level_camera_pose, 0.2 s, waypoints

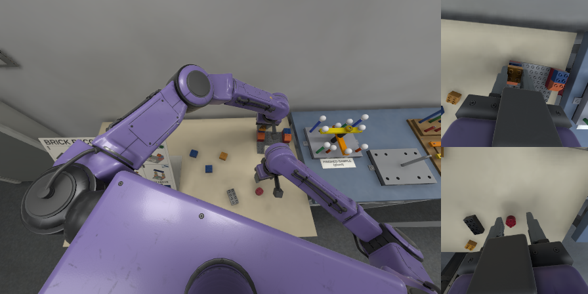R 177 676 188, 0 100 0, 97 0 25, 50. L 200 674 437, 1 97 25, 100 0 -6, 30. Base. Head 20 64. Camera 758, 0 90 43, 100 0 0
R544669297500600500597500525050 L550669359501597525600500494030 B500500500 E500500

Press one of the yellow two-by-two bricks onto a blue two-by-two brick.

L550670360501597525600500494000
